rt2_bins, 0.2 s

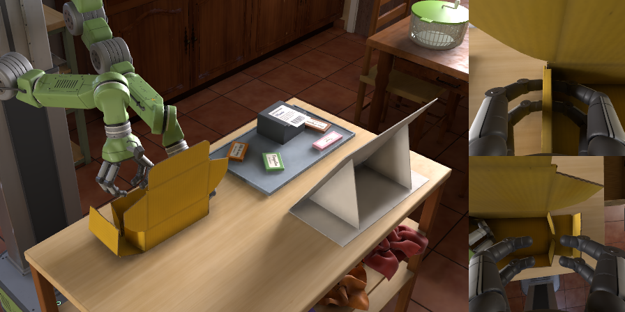R 562 -71 150, 26 -9 -96, -6 -99 8, 38, tips 18 -27 131, 18 27 131, -18 26 131, -18 -27 131. L 617 123 27, 61 -3 -79, -6 -100 0, 4, tips 19 10 129, 18 -10 131, -18 -10 131, -18 10 130. Base. Camera 1498 -717 1068, -55 60 -59, 73 69 3

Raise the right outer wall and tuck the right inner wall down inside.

0 131 107 134 150 119 126 174 128 128 128 128 128 128 128 128 128 128 128 128 128 128 128 128 128 128 255 128 128 128 128 128 128 128 128 128 128 128 128 128 128 128
